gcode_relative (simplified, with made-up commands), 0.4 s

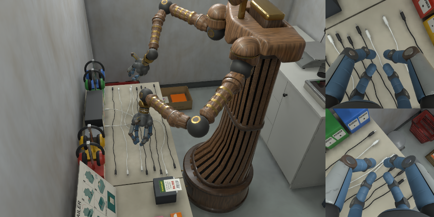R 658 -347 169, 48 -36 -80, -88 -21 -43, 31, tips 0 -25 179, 25 0 179, 0 26 179, -25 0 179. L 670 312 127, 21 42 -88, 91 25 34, 31, tips 0 25 179, 25 0 179, 0 -25 179, -25 0 179. Base. Camera 724 1539 1381, -12 -76 -63, -99 15 1

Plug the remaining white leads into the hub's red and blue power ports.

T1 G91 G1 X35.4 Y-20.9 Z-30.9 A1.6 B1.2 C-15.1 S31.3
T2 G91 G1 X0.2 Y31.6 Z-19.7 A0.1 B0.2 C7.1 S30.8
